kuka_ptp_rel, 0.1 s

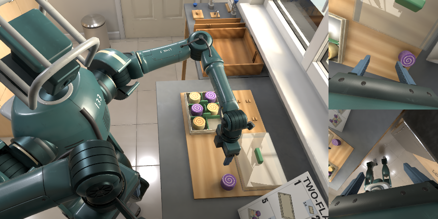R joints 152 35 -119 95 -42 99 -129, 379 -173 422, 0 0 -100, 0 -100 0, 110. L joints 104 50 -117 97 -82 74 -94, 478 273 94, -1 1 -100, 67 -74 -1, 72. Torso joints 426. Base. Camera 541 -261 947, -33 55 -77, 86 52 0

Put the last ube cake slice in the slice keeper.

L: PTP_REL {A1 -1.19, A2 -3.95, A3 0.97, A4 -4.41, A5 0.93, A6 0.03, A7 0.25}
